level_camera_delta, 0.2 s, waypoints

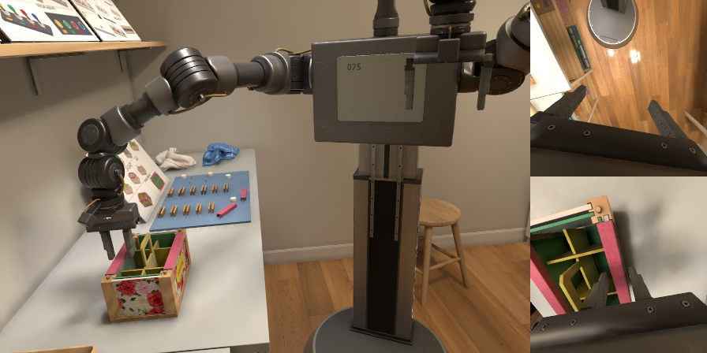R -384 460 794, 0 100 0, -100 0 -5, 36. L 323 137 707, 0 100 0, 91 0 -41, 110. Base. Camera 576, -3 34 94, 100 8 0

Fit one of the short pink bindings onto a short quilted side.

R501458501499499499500 L500500500 B500500500
